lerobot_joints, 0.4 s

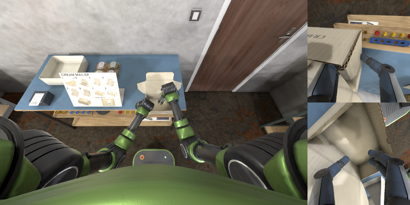R joints -18 7 97 -15 -74 -131, 544 -66 905, -3 25 -97, -89 44 14, 44, tips 0 -32 146, 12 30 147, -12 30 146. L joints -27 1 90 -35 -86 -58, 511 67 826, 35 -21 -91, 10 98 -18, 4, tips 0 10 143, 12 -11 145, -12 -10 144. Torso joints 709. Base. Head 0 62. Camera 97 0 1696, 47 0 -88, 0 -100 0
{"right_j1.pos": -17.7, "right_j2.pos": 7.4, "right_j3.pos": 96.8, "right_j4.pos": -15.2, "right_j5.pos": -74.1, "right_j6.pos": -130.6, "right_grip.pos": 35, "right_thumb_x.pos": 0.0, "right_thumb_y.pos": -31.5, "right_thumb_z.pos": 145.8, "right_index_x.pos": 11.5, "right_index_y.pos": 30.0, "right_index_z.pos": 146.9, "right_middle_x.pos": -11.5, "right_middle_y.pos": 30.0, "right_middle_z.pos": 146.2, "left_j1.pos": -27.1, "left_j2.pos": 0.9, "left_j3.pos": 90.0, "left_j4.pos": -34.8, "left_j5.pos": -85.8, "left_j6.pos": -58.1, "left_grip.pos": 3, "left_thumb_x.pos": 0.0, "left_thumb_y.pos": 10.0, "left_thumb_z.pos": 142.7, "left_index_x.pos": 11.5, "left_index_y.pos": -11.4, "left_index_z.pos": 144.8, "left_middle_x.pos": -11.5, "left_middle_y.pos": -10.3, "left_middle_z.pos": 144.4, "t1.pos": 709.2, "forward.pos": 0.0, "left.pos": 0.0, "turn_left.pos": 0.0, "pan.pos": 0.0, "tilt.pos": 61.9}

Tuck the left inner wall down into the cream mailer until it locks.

{"right_j1.pos": -22.7, "right_j2.pos": 16.5, "right_j3.pos": 86.0, "right_j4.pos": -22.0, "right_j5.pos": -89.8, "right_j6.pos": -101.9, "right_grip.pos": 35, "right_thumb_x.pos": 0.0, "right_thumb_y.pos": -31.7, "right_thumb_z.pos": 145.1, "right_index_x.pos": 11.5, "right_index_y.pos": 30.5, "right_index_z.pos": 146.1, "right_middle_x.pos": -11.5, "right_middle_y.pos": 30.2, "right_middle_z.pos": 146.2, "left_j1.pos": -27.1, "left_j2.pos": 0.9, "left_j3.pos": 89.7, "left_j4.pos": -34.8, "left_j5.pos": -85.7, "left_j6.pos": -58.0, "left_grip.pos": 0, "left_thumb_x.pos": 0.0, "left_thumb_y.pos": -4.0, "left_thumb_z.pos": 135.5, "left_index_x.pos": 11.5, "left_index_y.pos": 2.2, "left_index_z.pos": 139.0, "left_middle_x.pos": -11.5, "left_middle_y.pos": 5.4, "left_middle_z.pos": 137.0, "t1.pos": 709.1, "forward.pos": 0.0, "left.pos": 0.0, "turn_left.pos": 0.0, "pan.pos": 0.0, "tilt.pos": 61.9}
